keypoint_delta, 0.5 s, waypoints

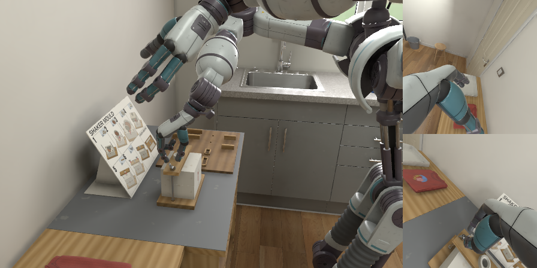R -95 591 1122, -1 100 1, -98 -1 -18, 7, tips 21 38 153, 23 78 155, 9 54 93. L -115 181 718, -76 63 20, 0 -30 96, 119, tips 21 14 152, 30 -130 154, 6 -130 154. Base. Camera 787, 0 41 91, 100 -1 0

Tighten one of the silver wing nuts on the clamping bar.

R499503501504500498495500497t500500500i500500500m500500500 L500500500 B500500500
